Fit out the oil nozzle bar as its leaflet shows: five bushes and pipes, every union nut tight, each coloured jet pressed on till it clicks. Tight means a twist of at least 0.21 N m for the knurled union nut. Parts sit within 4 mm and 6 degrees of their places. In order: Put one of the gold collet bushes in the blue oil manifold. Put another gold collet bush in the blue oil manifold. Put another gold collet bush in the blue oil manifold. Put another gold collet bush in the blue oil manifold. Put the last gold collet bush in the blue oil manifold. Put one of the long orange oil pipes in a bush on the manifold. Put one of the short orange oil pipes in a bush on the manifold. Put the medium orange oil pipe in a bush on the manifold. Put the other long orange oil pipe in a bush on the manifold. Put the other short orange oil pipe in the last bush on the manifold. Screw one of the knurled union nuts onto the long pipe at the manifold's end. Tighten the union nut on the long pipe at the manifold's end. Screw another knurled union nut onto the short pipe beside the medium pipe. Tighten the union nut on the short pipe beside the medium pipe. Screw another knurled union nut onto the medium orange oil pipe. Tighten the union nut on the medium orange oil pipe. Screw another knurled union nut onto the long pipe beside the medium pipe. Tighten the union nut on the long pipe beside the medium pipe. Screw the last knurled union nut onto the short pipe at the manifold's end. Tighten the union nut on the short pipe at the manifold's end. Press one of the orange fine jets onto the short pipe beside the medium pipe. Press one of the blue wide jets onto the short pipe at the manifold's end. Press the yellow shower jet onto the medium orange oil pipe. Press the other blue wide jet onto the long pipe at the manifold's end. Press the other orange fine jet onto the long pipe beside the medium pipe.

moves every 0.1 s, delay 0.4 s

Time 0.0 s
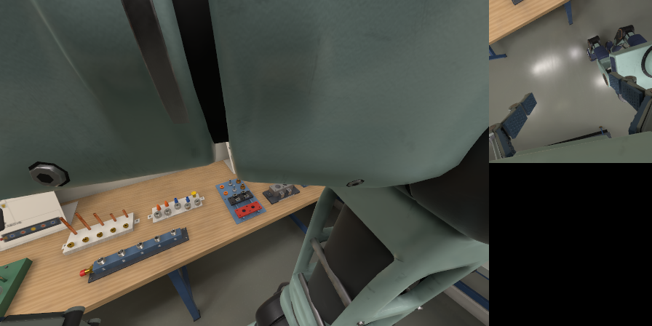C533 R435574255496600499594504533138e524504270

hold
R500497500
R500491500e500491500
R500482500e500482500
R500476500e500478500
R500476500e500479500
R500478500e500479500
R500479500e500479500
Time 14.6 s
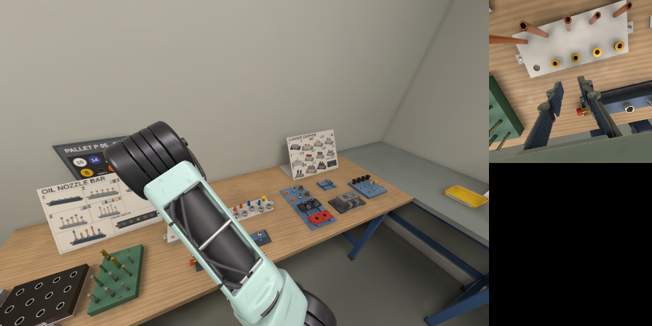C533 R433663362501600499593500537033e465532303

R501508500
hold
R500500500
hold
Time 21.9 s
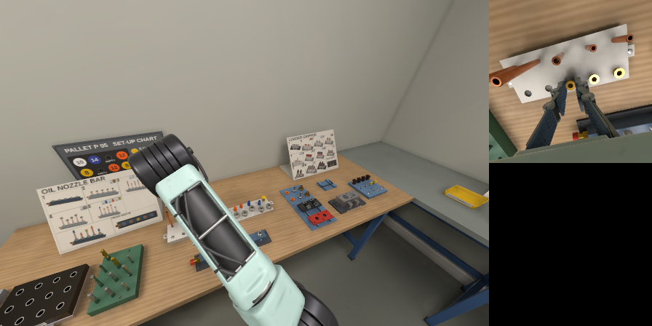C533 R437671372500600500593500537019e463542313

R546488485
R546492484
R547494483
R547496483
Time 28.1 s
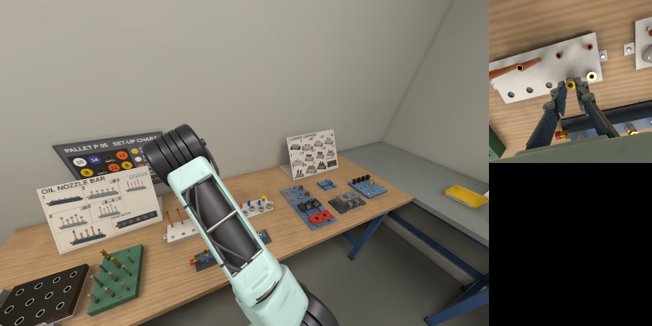C533 R450667376500600500593500537019e470536315

R548495485
R549496484
R548498484
R547500483
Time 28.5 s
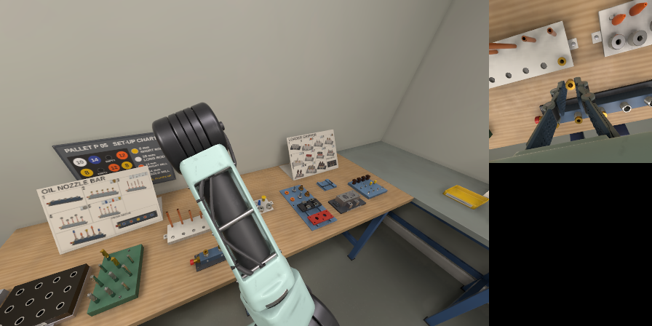C533 R468660371499600501593501537019e480526311

R540502483
R528504485
R515505490
R506503496
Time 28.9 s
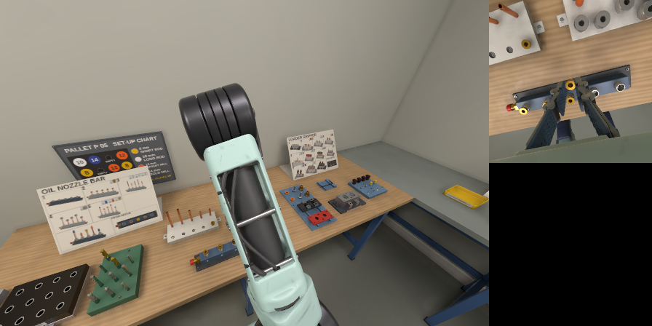C533 R489658364499600501593501537019e491519309

hold
hold
hold
R500503500
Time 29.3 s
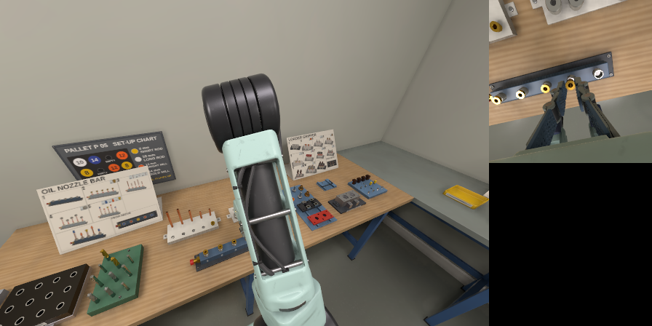C533 R502659358499600500593500537019e498517308

R500506500
R500507500
R500507500
R500507500
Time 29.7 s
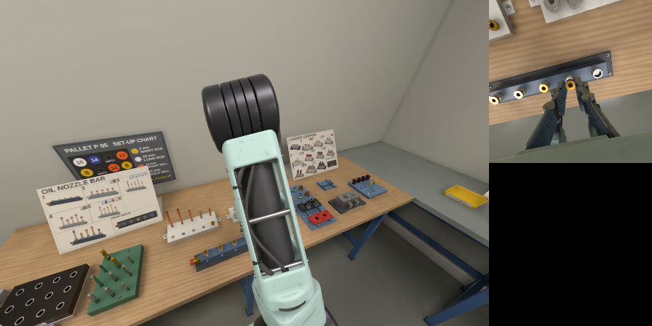C533 R502660357500600500593500537019e498517308

R500508500
R500507500
R500506500
hold
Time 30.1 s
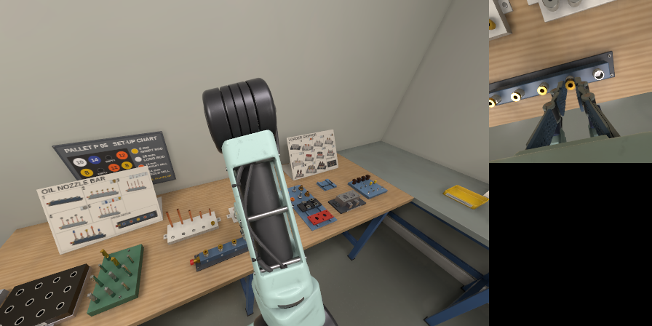C533 R502663357500600500593500537019e497518310

hold
R500503500500500500514
hold
hold
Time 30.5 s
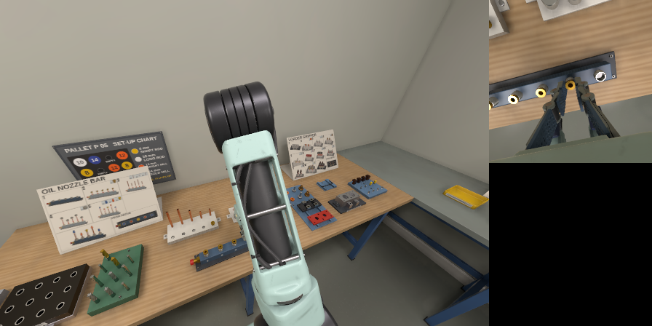C533 R502665358500600500593500537019e497520313

hold
R500498500
R498492503
R495486507
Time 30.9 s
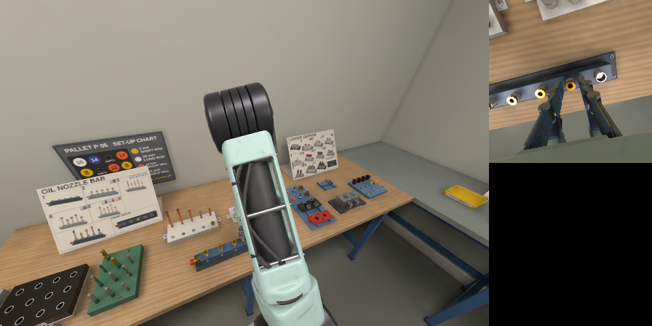C533 R502666357500600500593500537033e497520313

R485483516
R474484524
R464489528e479509502
R457496527e475513506
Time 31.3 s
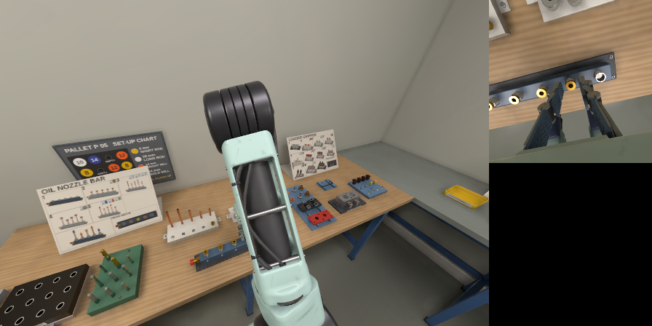C533 R501663358500600500593500537033e497519312

R454503524e474517509
R454508521e475519510
R453512519e475521511
R454516516e476523511
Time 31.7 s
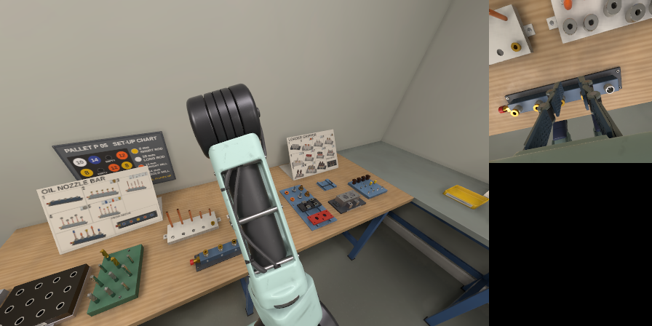C533 R489658368500600500593500537033e492520311

R461519513e479523510
R471521509e483521510
R485521505
R495519502
